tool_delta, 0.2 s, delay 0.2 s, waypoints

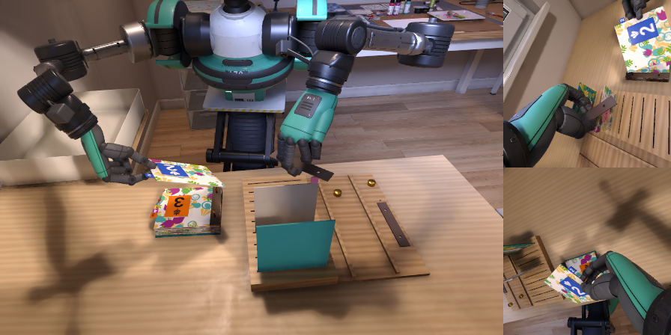R -226 396 483, 81 49 32, -30 82 -48, 0, tips 15 41 124, 23 54 125, 6 52 126, -10 43 56, -22 42 51. L 78 357 445, 12 99 5, 66 -12 74, 17, tips 15 -31 124, 24 -64 125, 7 -63 125, -10 -42 56, -22 -42 51. Base. Camera 570, -2 64 77, 100 3 0

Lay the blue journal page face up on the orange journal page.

R475531501520520521500t502517493i499493498m499492496r500500500l501500501 L572448492497497535485t501487496i499505498m500506497r500501500l501501500 B500500500
